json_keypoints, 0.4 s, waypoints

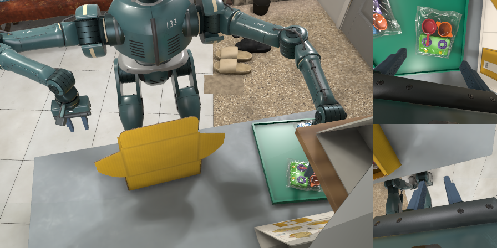R 343 -290 900, 0 0 -100, 1 -100 0, 37. L 581 423 875, -1 -1 -100, 91 -42 0, 110. Base. Camera 1114 -56 1824, -61 10 -79, 17 98 -1
{"right": {"points": [343.2, -289.4, 1019.9, 343.1, -261.5, 899.8, 343.7, -318.2, 900.0]}, "left": {"points": [581.9, 424.1, 995.1, 640.1, 396.0, 874.9, 521.9, 450.1, 875.2]}, "base": [0.0, 0.0, 0.000]}

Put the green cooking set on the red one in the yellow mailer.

{"right": {"points": [343.5, -288.7, 1019.1, 343.3, -260.8, 899.0, 343.9, -317.5, 899.2]}, "left": {"points": [597.2, 440.7, 995.1, 657.7, 417.0, 875.1, 536.4, 463.7, 875.1]}, "base": [0.6, 0.6, 0.000]}
